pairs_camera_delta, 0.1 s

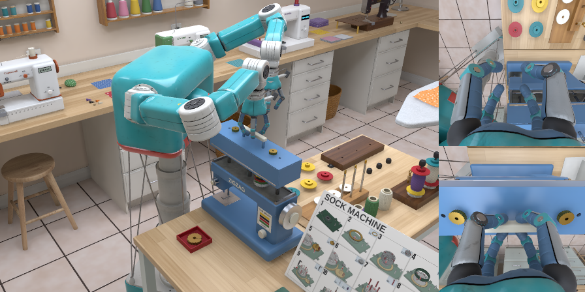R 111 -43 1468, 1 87 49, -13 49 -86, 21, tips 0 -17 121, 17 0 122, 0 18 122, -17 0 122. L 184 -150 1699, 1 87 49, 99 6 -12, 41, tips 0 27 123, 28 0 124, 0 -27 123, -28 0 123. Base. Camera 1058, 0 -87 -49

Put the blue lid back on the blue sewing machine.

R: position x=+0 y=+25 z=+13 rotation rx=+0.0 ry=+0.0 rz=+0.0 grip=-15 thumb thumb_x=+0 thumb_y=+26 thumb_z=-19 index index_x=-38 index_y=+1 index_z=-32 middle middle_x=+0 middle_y=-39 middle_z=-33 ring ring_x=+38 ring_y=+1 ring_z=-31 | L: position x=+0 y=+0 z=+0 grip=+1 thumb thumb_x=+0 thumb_y=+1 thumb_z=+0 index index_x=+0 index_y=+0 index_z=+0 middle middle_x=+0 middle_y=+0 middle_z=+0 ring ring_x=+0 ring_y=+0 ring_z=+0 | base forward=+0 left=+0 turn_left=+0.0
